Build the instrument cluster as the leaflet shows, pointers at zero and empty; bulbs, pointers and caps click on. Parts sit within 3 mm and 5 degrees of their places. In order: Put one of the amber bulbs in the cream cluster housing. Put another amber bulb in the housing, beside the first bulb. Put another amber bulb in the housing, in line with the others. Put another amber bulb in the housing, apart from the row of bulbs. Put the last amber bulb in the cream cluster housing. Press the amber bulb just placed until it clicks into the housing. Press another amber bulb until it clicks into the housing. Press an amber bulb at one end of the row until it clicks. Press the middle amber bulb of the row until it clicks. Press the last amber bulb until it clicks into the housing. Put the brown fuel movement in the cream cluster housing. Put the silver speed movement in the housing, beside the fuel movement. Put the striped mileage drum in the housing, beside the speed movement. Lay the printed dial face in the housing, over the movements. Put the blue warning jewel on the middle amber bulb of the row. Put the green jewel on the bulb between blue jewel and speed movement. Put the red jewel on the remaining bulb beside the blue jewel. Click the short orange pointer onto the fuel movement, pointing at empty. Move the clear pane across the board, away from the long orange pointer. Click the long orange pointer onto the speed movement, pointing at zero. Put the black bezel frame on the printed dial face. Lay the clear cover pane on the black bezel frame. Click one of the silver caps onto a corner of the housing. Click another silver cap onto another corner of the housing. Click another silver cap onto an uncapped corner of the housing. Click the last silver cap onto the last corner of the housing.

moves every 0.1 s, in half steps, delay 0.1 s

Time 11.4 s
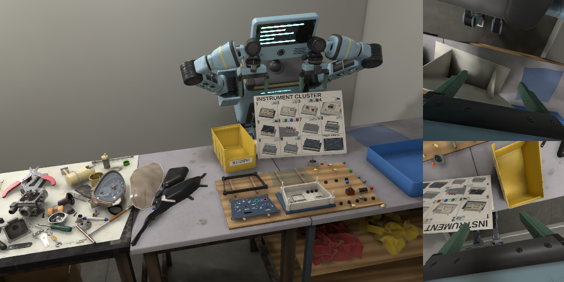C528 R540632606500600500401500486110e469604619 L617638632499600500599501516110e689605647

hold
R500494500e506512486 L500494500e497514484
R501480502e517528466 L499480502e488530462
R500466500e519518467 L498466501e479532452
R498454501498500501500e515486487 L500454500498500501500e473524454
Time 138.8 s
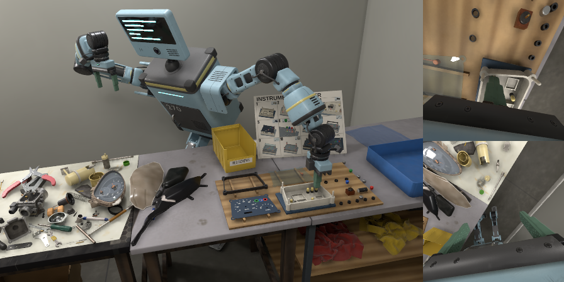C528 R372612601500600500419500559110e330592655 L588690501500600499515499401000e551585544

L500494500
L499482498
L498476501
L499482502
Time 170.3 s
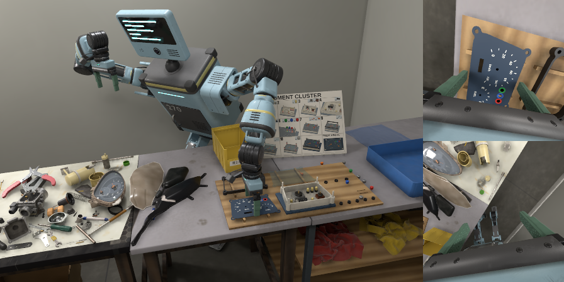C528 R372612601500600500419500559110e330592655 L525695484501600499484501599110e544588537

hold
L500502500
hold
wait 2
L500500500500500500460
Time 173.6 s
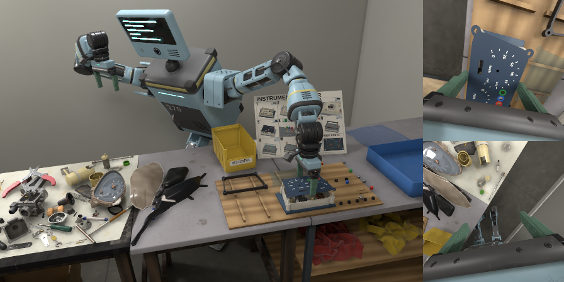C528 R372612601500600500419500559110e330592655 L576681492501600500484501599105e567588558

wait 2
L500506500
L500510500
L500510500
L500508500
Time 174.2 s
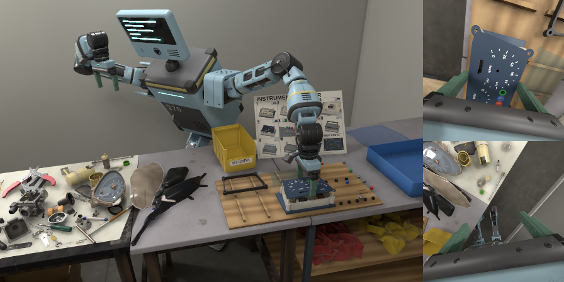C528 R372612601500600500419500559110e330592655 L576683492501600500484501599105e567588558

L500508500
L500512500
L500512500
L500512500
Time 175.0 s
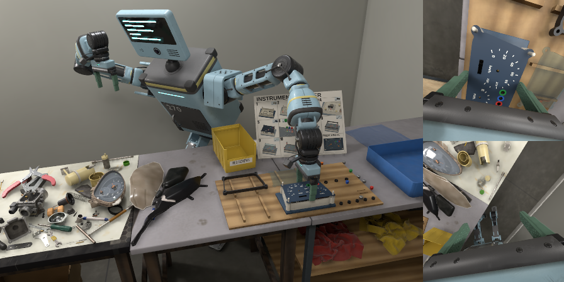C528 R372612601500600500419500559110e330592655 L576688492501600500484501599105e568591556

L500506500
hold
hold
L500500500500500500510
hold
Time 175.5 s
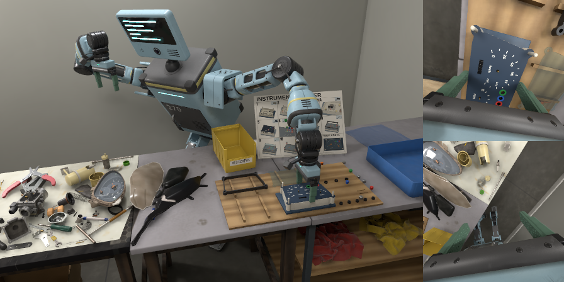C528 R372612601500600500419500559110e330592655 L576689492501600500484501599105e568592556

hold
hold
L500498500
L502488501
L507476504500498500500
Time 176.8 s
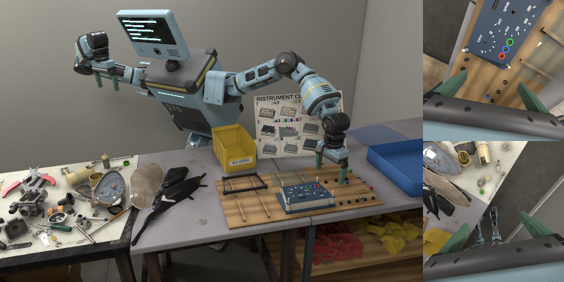C528 R372612601500600500419500559110e330592655 L607680507501600500453501588110e573589566

L584508543500474500500
L574518536500476500500
L554538527502484499500
L532552517502490499500
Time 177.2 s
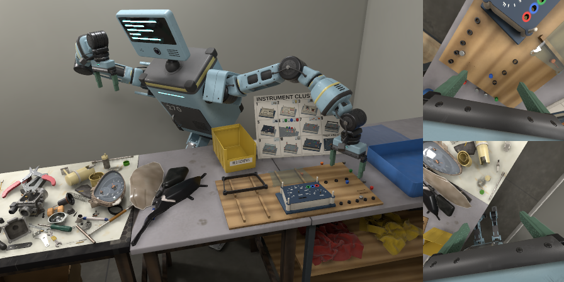C528 R372612601500600500419500559110e330592655 L623685516500600500438500579110e577596567

L514548506
L504532501
L500514500499500498500
L500504500
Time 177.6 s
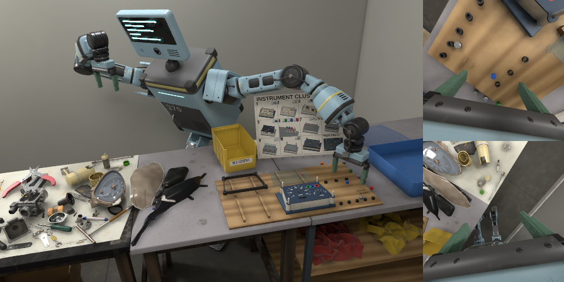C528 R372612601500600500419500559110e330592655 L625692516500600500436500577110e578601566

hold
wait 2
L500500500500500500460
L500502500500500500460
L500502500500500500460
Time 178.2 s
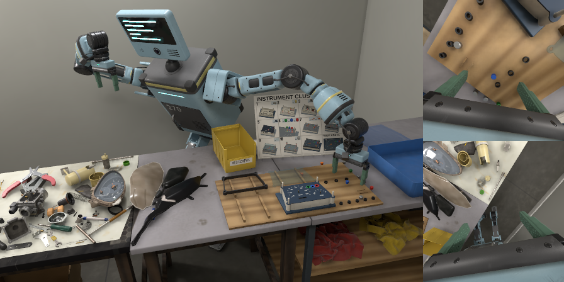C528 R372612601500600500419500559110e330592655 L625692516501600500436501577095e578601566

L500502500500500500460
L500502500500500500460
L500504500500500500463
hold
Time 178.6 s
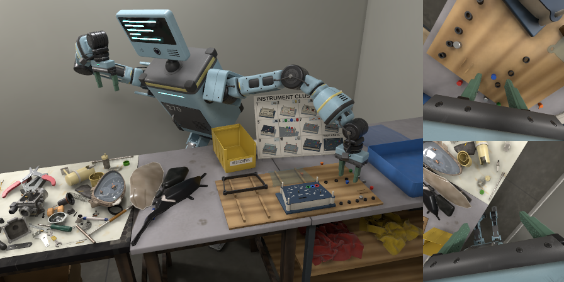C528 R372612601500600500419500559110e330592655 L625693516501600500436501577044e578601566

L500504500
L500508500
L498514501
L500516500
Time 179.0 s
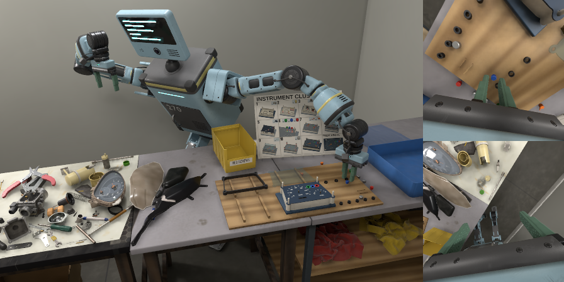C528 R372612601500600500419500559110e330592655 L625694516501600500436501577022e578602565

L500516500
L500510500
L500506500
hold
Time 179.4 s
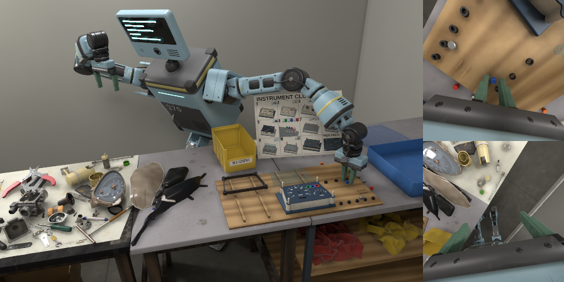C528 R372612601500600500419500559110e330592655 L625697516501600500436501577022e578604565

hold
hold
L500500500500500500478
hold
hold
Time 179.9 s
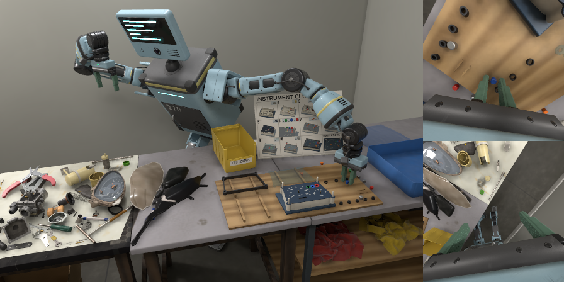C528 R372612601500600500419500559110e330592655 L625698516501600500436501577012e578604564

hold
hold
L500498500
L498492499
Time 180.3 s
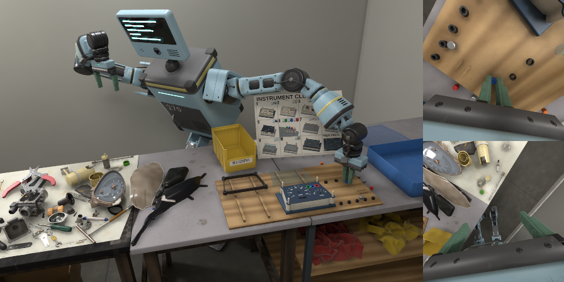C528 R372612601500600500419500559110e330592655 L625697516501600500436501577011e578604564

L496482499
L484464495
L464440486
L442432476
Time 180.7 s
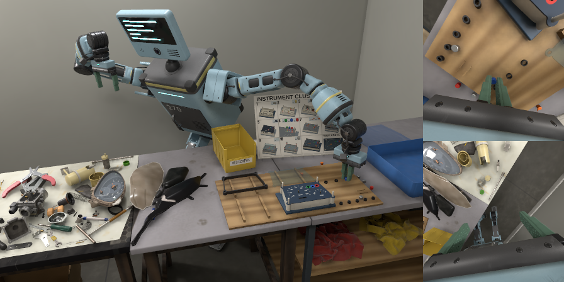C528 R372612601500600500419500559110e330592655 L622691515501600500436501577011e578601565

L421440468
L407460464
L400480462
L404494460
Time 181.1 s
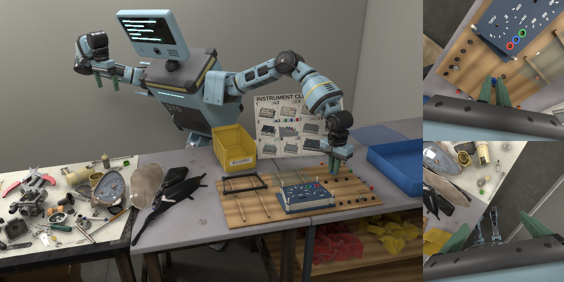C528 R372612601500600500419500559110e330592655 L604680508501600500437501577011e572587566

L416500465
L434506474
L455514482
L476522489
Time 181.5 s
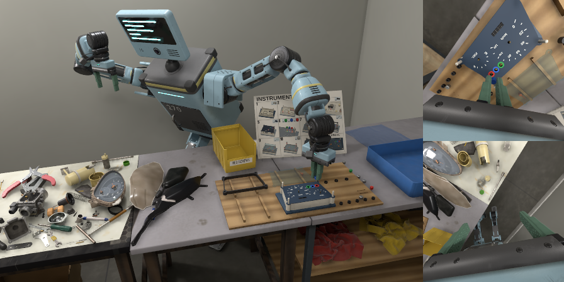C528 R372612601500600500419500559110e330592655 L587681501501600500437501577011e566583562

L491526497
L498520501
L501510502
hold
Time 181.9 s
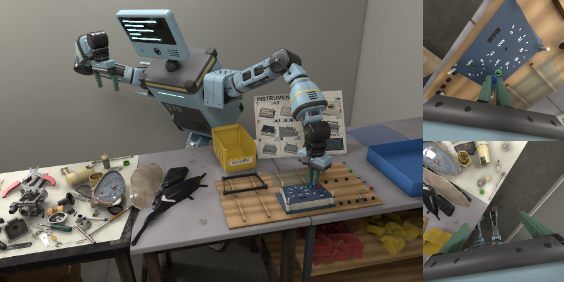C528 R372612601500600500419500559110e330592655 L584685500501600500437501577011e566585560

hold
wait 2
L502504499
L502510499
L502510499
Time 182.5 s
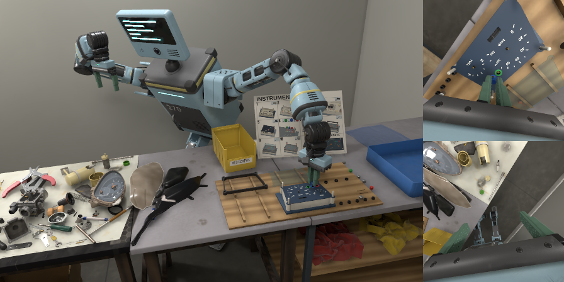C528 R372612601500600500419500559110e330592655 L585686500501600500437501577011e566585559

hold
L500502500
hold
L498502501
hold
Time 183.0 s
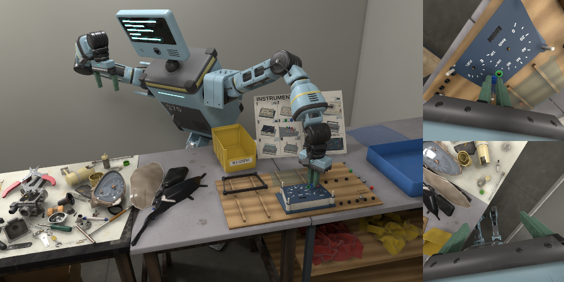C528 R372612601500600500419500559110e330592655 L585687500501600500437501577011e567586559

L499502498
hold
L502500499
L502500501
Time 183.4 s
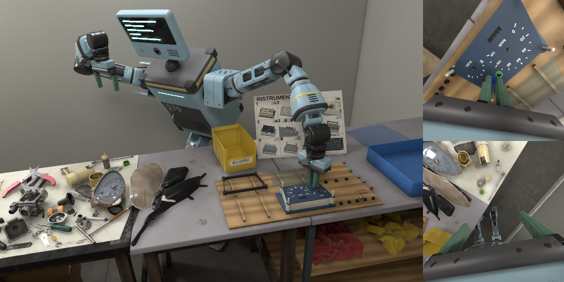C528 R372612601500600500419500559110e330592655 L585688500501600500437501577011e567586559

L501502502
L500504500
hold
hold
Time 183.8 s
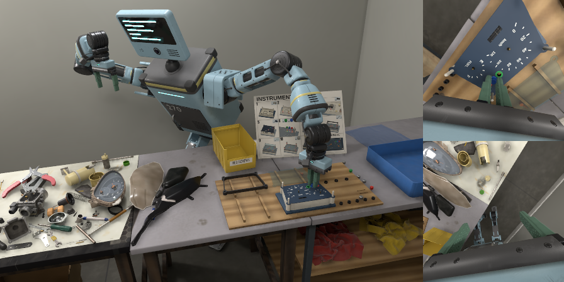C528 R372612601500600500419500559110e330592655 L585688500501600500437501577011e567586559

hold
L500500500500500500511
hold
hold
hold
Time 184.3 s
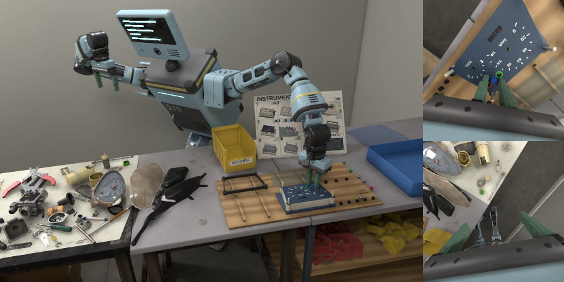C528 R372612601500600500419500559110e330592655 L585688500501600500437501577022e567587559

L500494500
L500482500
L508472506500504500500
L522464516500508500500
L540470529500512500500
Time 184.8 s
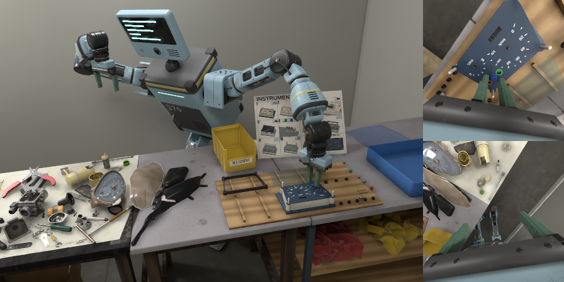C528 R372612601500600500419500559110e330592655 L586685501501600500438501578022e566585560

L559484543500516500500
L575496552500522500500
L583500558500524500500
L585500560500526500500
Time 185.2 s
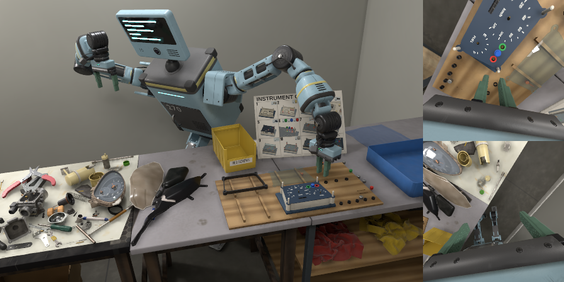C528 R372612601500600500419500559110e330592655 L598680510501600500448501585022e571583568

L586500562500526500500
L586500562500526500500
L588500561500526500500
L582504556502524499500
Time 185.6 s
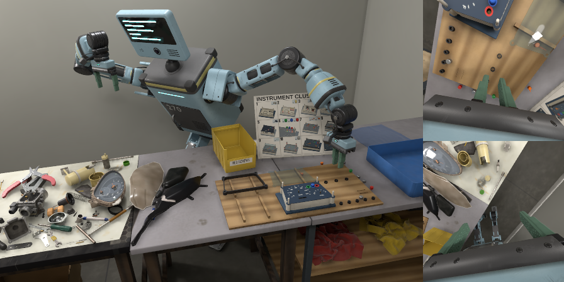C528 R372612601500600500419500559110e330592655 L617680524500600499466501594022e577588578

L572514551502522499500
L554528540499516498500
L537546526499510498500
L521550513502506499500
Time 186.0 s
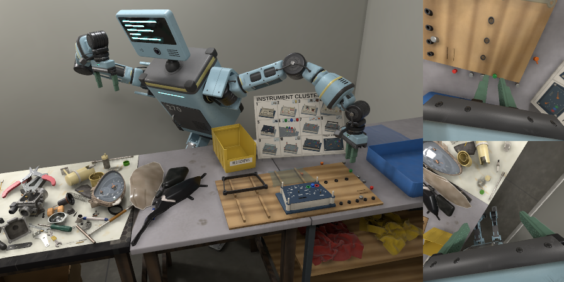C528 R372612601500600500419500559110e330592655 L634685536500600499482501598022e583598582

L507540504
L500524500
hold
hold
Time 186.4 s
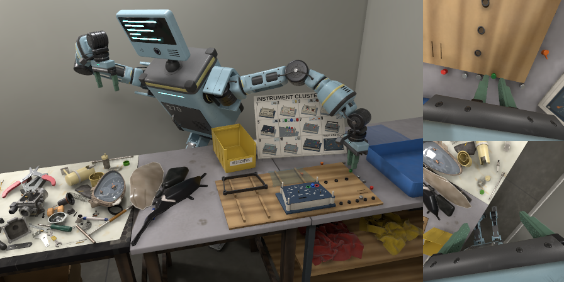C528 R372612601500600500419500559110e330592655 L636692537500600500484500599022e584602581

hold
hold
hold
L500512500
L500522500
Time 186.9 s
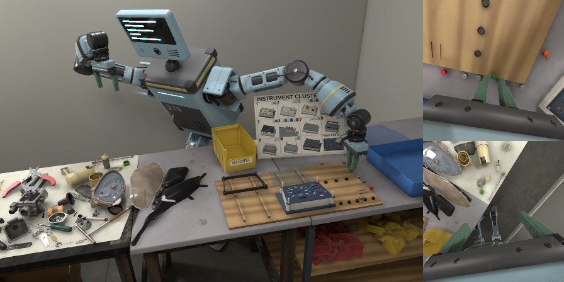C528 R372612601500600500419500559110e330592655 L636693537501600500483500599022e584602581

L500522500
L500516500
L500510500
L500506500
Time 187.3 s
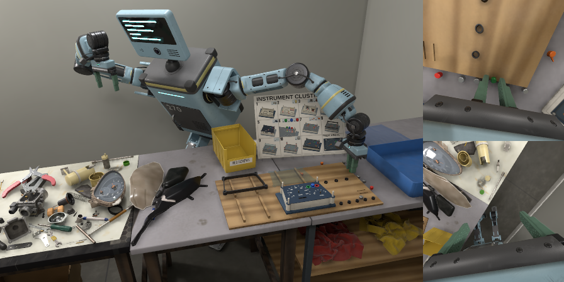C528 R372612601500600500419500559110e330592655 L636697537500600500483500599022e584604580

hold
hold
hold
L500500500500500500478
hold
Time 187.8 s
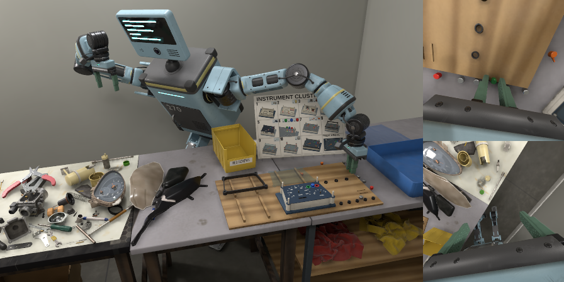C528 R372612601500600500419500559110e330592655 L636698537500600500483500599022e584605580

hold
hold
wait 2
L499492498
L497482497
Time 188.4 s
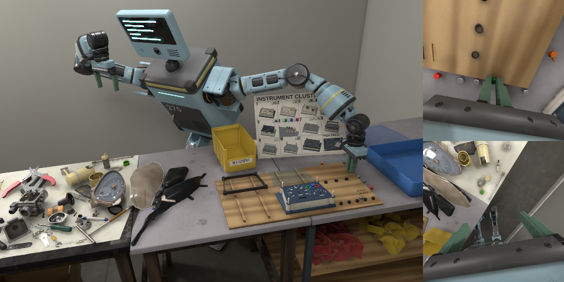C528 R372612601500600500419500559110e330592655 L636698537500600500483500599011e584605580

L485462492
L469440480
L450430467
L429438453
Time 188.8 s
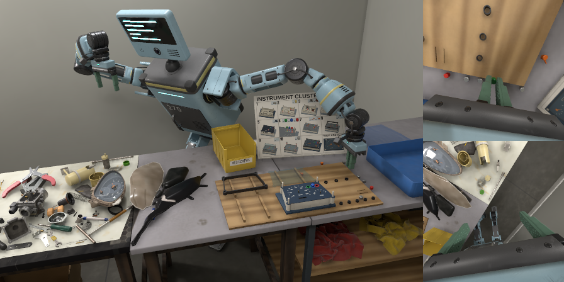C528 R372612601500600500419500559110e330592654 L632689534501600500483500599011e583598581

L416456444
L413478441
L410492440498500501500
L411498442
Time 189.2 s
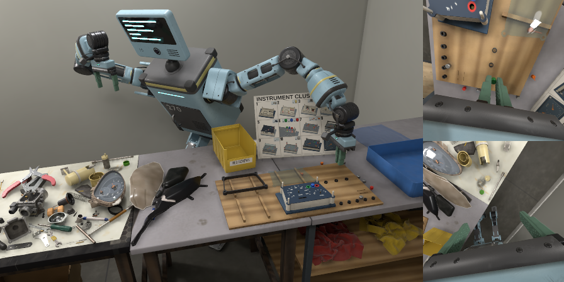C528 R372612601500600500419500559110e330592655 L615679523501600500484500599011e577587578

L411500442
L411500442
L418500444
L424502450
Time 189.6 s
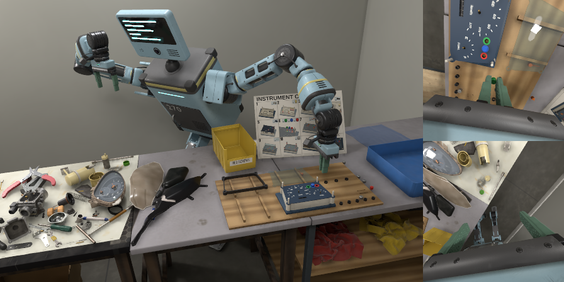C528 R372612601500600500419500559110e330592655 L595679509501600499484501599011e572583571

L440508462
L461518474
L481526485
L494530494
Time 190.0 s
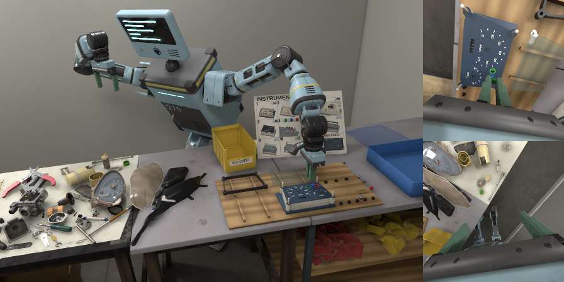C528 R372612601500600500419500559110e330592655 L581682500501600499484501599011e569585563

L499522498
hold
hold
hold
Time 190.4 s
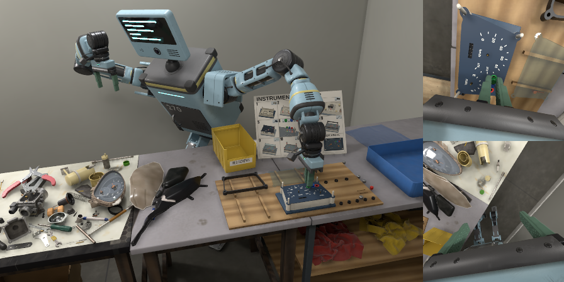C528 R372612601500600500419500559110e330592655 L580685500501600499484501599011e569587562

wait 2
L501506502
L502510501
L502508499
L502504499
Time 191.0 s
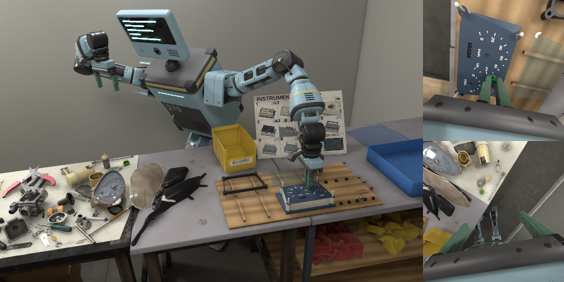C528 R372612601500600500419500559110e330592655 L581686500501600499484501599011e569587562

L500502500
L498502501
hold
hold
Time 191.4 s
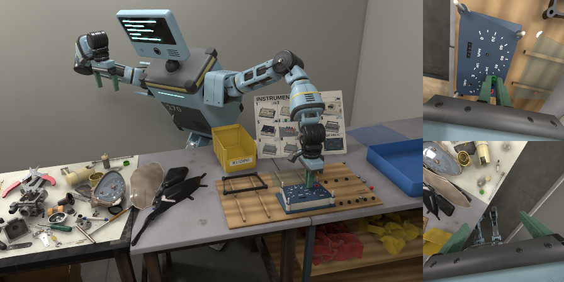C528 R372612601500600500419500559110e330592655 L581687500501600499484501599011e569587562

L499500498
L501502498
L502502499
L501502502
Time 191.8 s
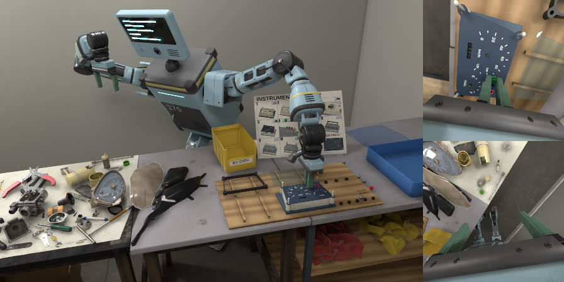C528 R372612601500600500419500559110e330592655 L581687500501600499484501599011e569588561

L501504502
L500504500
hold
hold
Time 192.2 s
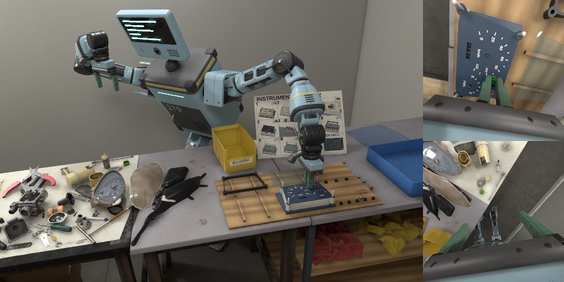C528 R372612601500600500419500559110e330592655 L581688500501600499484501599011e569588561

L500500500500500500510
hold
hold
hold
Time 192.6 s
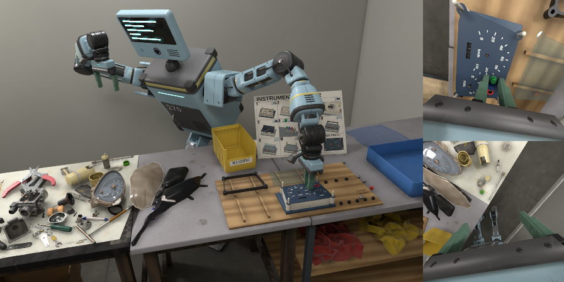C528 R372612601500600500419500559110e330592655 L581688500501600499484501599021e569588561

L500498500
L500490500
L504480501
L515468502499502498500
L530464503501504496500
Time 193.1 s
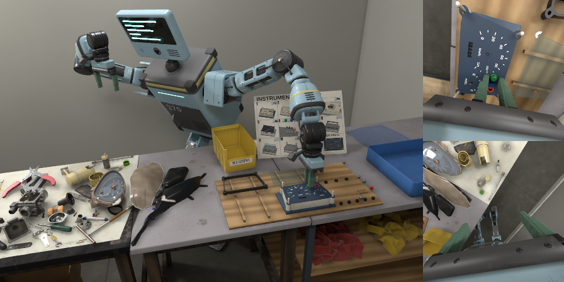C528 R372612601500600500419500559110e330592655 L582684500502600499485501599021e569586563

L552474507500506494500
L571488507500508492500
L586498509500510487500
L595502510500510485500
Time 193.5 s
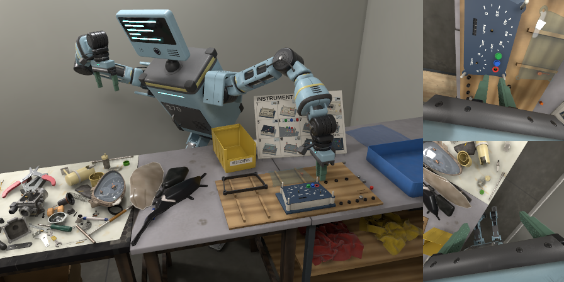C528 R372612601500600500419500559110e330592655 L594680501507600499489502599021e570586565

L600500511500512485500
L600500511500512485500
L600500511500510485500
L598500512500510485500
